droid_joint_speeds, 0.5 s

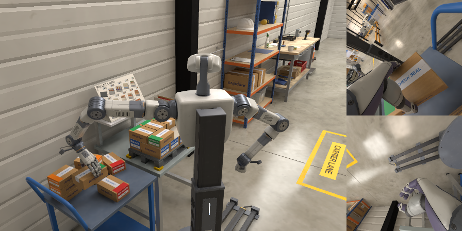R joints 23 62 -112 110 144 72 136, 269 -370 51, 94 -29 -17, -16 5 -99, 15, tips 15 32 124, 24 62 125, 7 62 125, -10 40 66, -21 39 60. L joints -3 99 -61 69 -42 76 -11, 141 664 190, 9 -8 -99, 75 66 2, 96, tips 17 11 122, 21 -114 118, 3 -112 123, -13 -112 119, -28 -105 102. Torso joints 787. Base. Camera -1344 385 1202, 90 -14 -41, -16 -99 -1

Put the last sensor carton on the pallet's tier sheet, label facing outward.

[0.00, 0.00, 0.00, 0.00, 0.00, 0.00, 0.00, 0.84, 0.000, 0.000, 0.000, 0.000, 0.000, 0.000, 0.000, 0.000, 0.000, 0.000, 0.000, 0.000, 0.000, 0.000, 0.000, 0.18, -0.01, 0.44, 0.63, -0.34, 0.03, 0.88, 0.02, 0.000, 0.000, 0.000, 0.000, 0.000, 0.000, 0.000, 0.000, 0.000, 0.002, 0.003, 0.001, 0.000, 0.000, 0.000, -0.001, 0.000, 0.000, 0.000]
